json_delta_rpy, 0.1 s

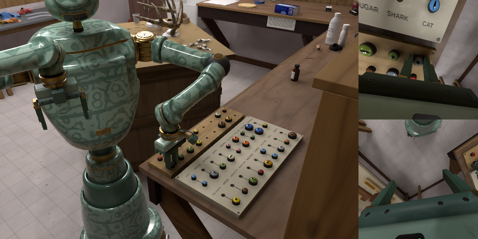R 324 -127 236, 0 0 -100, 0 100 0, 110. L 423 171 14, 0 0 -100, 40 -91 0, 23. Base. Camera 1139 -138 699, -76 36 -54, 45 89 -3

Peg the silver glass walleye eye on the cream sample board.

{"left": {"position": {"x": -0.3, "y": -0.6, "z": 5.5}, "grip": 0.00}}
